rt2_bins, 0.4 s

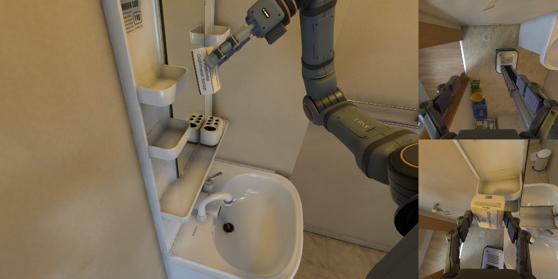R 464 -327 1574, 69 32 -65, 11 -93 -35, 63. L 402 336 1432, 0 0 -100, 0 -100 0, 106. Camera 340 134 1743, 22 -75 -62, -96 -29 1

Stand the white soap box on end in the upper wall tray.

0 188 127 140 100 92 161 129 128 128 128 128 128 128 0
